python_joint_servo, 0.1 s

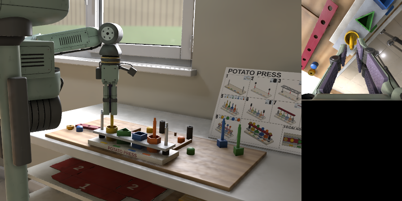R joints -79 105 61 131 59 101 -12, 531 47 939, 0 0 -100, -72 -69 0, 20. Torso joints 571. Base. Camera -202 -748 1184, 75 63 -19, 65 -76 3
arm.servo_j([-1.378, 1.836, 1.063, 2.278, 1.032, 1.754, -0.211])
arm.gripper.move(0.020)
torso.move(0.571)
base.move(0.000, 0.000, 0.000)

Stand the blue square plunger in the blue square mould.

arm.servo_j([-1.339, 1.879, 1.032, 2.215, 0.990, 1.778, -0.215])
arm.gripper.move(0.026)
